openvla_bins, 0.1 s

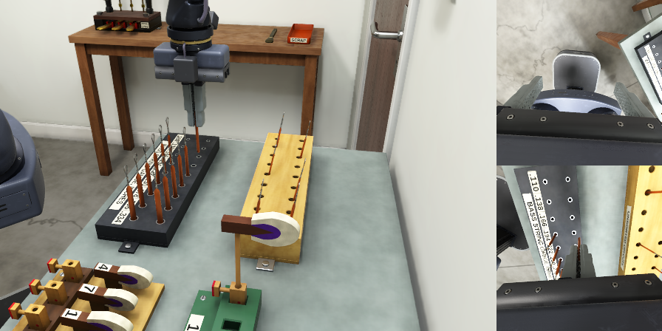R -88 -80 734, 0 87 50, 98 9 -16, 3. L -317 -364 900, 0 87 50, 63 39 -68, 110. Camera 417, 0 -87 -50

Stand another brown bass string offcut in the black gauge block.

127 132 131 128 128 128 0 128 128 128 128 128 128 255
